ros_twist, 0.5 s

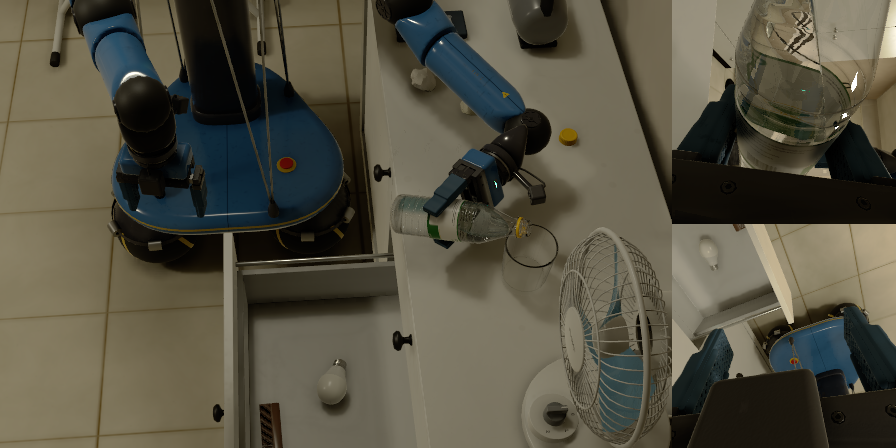R 680 -27 944, 0 0 -100, -19 -98 0, 94. L 726 387 910, 69 -72 -11, -13 -27 95, 67. Camera 1577 178 2143, -57 3 -82, 7 100 -1

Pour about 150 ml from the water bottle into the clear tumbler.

right_twist: {linear: {x: 0.000, y: 0.000, z: 0.000}, angular: {x: 0.00, y: 0.00, z: 0.00}}
right_gripper: {position: 0.094}
left_twist: {linear: {x: -0.001, y: -0.006, z: 0.029}, angular: {x: -0.28, y: 0.13, z: 0.00}}
left_gripper: {position: 0.057}
